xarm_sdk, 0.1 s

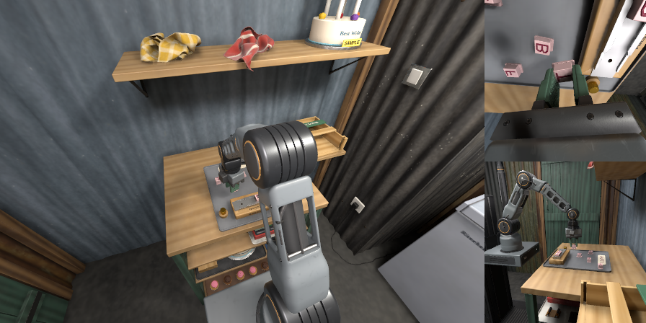R 498 6 938, 0 0 -100, -96 -27 0, 23. Base. Camera 18 138 1523, 69 -25 -67, -34 -94 0
arm.set_servo_cartesian([497.7, 6.3, 937.9, -179.7, -0.1, -74.1])
arm.set_gripper_position(206)
base.move(0.0, 0.0, 0.0)

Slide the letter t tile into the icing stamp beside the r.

arm.set_servo_cartesian([487.9, 8.4, 938.7, -179.7, -0.1, -88.7])
arm.set_gripper_position(98)
base.move(0.1, 0.0, 0.0)
